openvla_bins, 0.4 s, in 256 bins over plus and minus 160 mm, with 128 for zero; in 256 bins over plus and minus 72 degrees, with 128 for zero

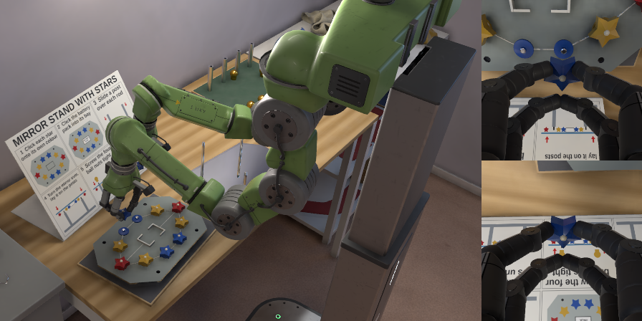R -293 3 1590, -30 65 70, -50 52 -69, 17, tips 18 -14 146, 18 18 146, -18 6 144, -18 -5 144. L -308 124 1479, -19 72 66, -51 50 -70, 15, tips 19 16 146, 18 -15 145, -18 -6 142, -18 4 141. Base. Camera 1172, 8 -77 -64

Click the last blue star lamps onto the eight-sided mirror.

128 128 128 128 128 128 2 128 128 128 128 128 128 128 128 128 128 128 128 125 152 146 128 128 128 1 128 128 128 128 128 128 128 128 128 128 128 128 128 128 128
